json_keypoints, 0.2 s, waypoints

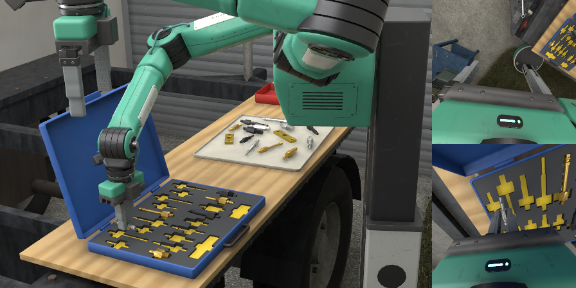R 515 84 73, -1 0 -100, -45 -89 1, 15. L 389 560 550, 0 0 -100, 0 -100 0, 110. Base. Camera 64 1437 827, 15 -92 -37, -99 -15 -4
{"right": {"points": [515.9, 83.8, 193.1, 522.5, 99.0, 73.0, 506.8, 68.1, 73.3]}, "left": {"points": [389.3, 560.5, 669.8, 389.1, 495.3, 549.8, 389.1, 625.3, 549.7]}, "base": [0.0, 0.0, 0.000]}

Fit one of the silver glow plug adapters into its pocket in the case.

{"right": {"points": [529.3, 106.2, 177.1, 531.5, 115.5, 57.0, 524.9, 96.4, 57.1]}, "left": {"points": [388.8, 559.4, 670.1, 388.7, 494.3, 550.2, 388.7, 624.3, 550.1]}, "base": [0.0, 0.3, 0.001]}
